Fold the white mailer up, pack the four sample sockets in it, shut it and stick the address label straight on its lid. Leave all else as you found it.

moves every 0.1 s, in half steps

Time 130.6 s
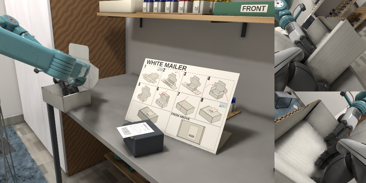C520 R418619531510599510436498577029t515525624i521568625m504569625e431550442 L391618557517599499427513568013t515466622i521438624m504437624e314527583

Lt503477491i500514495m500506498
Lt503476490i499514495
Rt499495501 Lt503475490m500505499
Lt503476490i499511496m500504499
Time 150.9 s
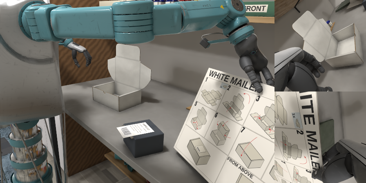C520 R576551385496562422581548534000t515540624i521551626m501550625e495511383 L419580573517599498402517509035t515478624i521428625m504428625e320510583

Rt501539476
hold
hold
hold
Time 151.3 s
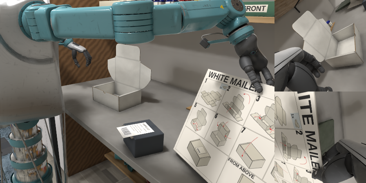C520 R576551385496562422581548534000t515540624i521551626m502551625e495511383 L419580573517599498402517509035t515478624i521428625m504428625e320510583

R493508499
R490516497
R491520495
R497520500
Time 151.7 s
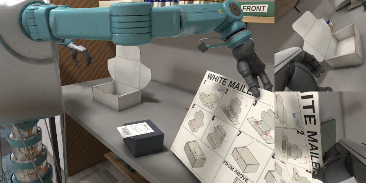C520 R574554385496562422581548534000t515540624i521551626m502551625e494512381 L419580573517599498402517509035t515478624i521428625m504428625e320510583

R506516505
R515512507
R519510508
R521510509
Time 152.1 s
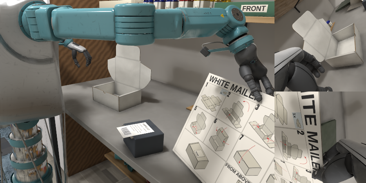C520 R577557386496562422581548534000t515540624i521551626m502551625e496513384 L419580573517599498402517509035t515478624i521428625m504428625e320510583

R520510511e517494527
R521510509
R521508509t501539477i497470482m504489494
R519508508
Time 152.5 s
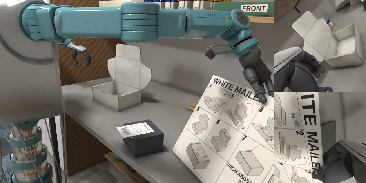C520 R582559388496562422581548534000t515540624i521551625m507551625e499512390 L419580573517599498402517509035t515478624i521428625m504428625e320510583

R511506506m501490495
R503502503m496494497
hold
Rm499490495
